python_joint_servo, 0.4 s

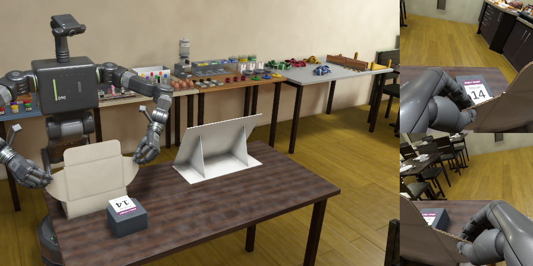R joints 72 46 -67 70 105 -38 26, 662 -212 198, 5 76 -65, 100 -7 0, 0, tips 15 39 124, 21 53 125, 4 52 125, -12 51 122, -27 50 109. L joints 77 40 -76 73 95 -32 42, 663 119 198, 3 -76 -64, -100 -4 0, 0, tips 16 -38 124, 20 -51 126, 4 -51 124, -12 -49 122, -28 -49 109. Torso joints 273. Base. Camera 1910 -323 885, -79 47 -40, 50 87 3
right.servo_j([1.260, 0.811, -1.177, 1.214, 1.829, -0.665, 0.460])
right.gripper.move(0.000)
right.move_thumb(0.015, 0.039, 0.124)
right.move_index(0.021, 0.053, 0.125)
right.move_middle(0.004, 0.052, 0.125)
right.move_ring(-0.012, 0.051, 0.122)
right.move_little(-0.027, 0.050, 0.109)
left.servo_j([1.343, 0.693, -1.329, 1.276, 1.658, -0.558, 0.734])
left.gripper.move(0.000)
left.move_thumb(0.016, -0.038, 0.124)
left.move_index(0.020, -0.051, 0.126)
left.move_middle(0.004, -0.051, 0.124)
left.move_ring(-0.012, -0.049, 0.122)
left.move_little(-0.028, -0.049, 0.109)
torso.move(0.273)
base.move(0.000, 0.000, 0.000)

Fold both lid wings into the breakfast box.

right.servo_j([1.259, 0.947, -1.300, 1.593, 1.082, -0.532, 1.424])
right.move_thumb(0.016, 0.052, 0.119)
right.move_index(0.020, 0.047, 0.123)
right.move_middle(0.004, 0.048, 0.123)
right.move_ring(-0.012, 0.047, 0.120)
left.servo_j([1.266, 0.771, -1.311, 1.631, 0.791, -0.646, 1.716])
left.move_thumb(0.016, -0.051, 0.120)
left.move_index(0.020, -0.041, 0.122)
left.move_middle(0.005, -0.049, 0.124)
left.move_ring(-0.012, -0.046, 0.121)
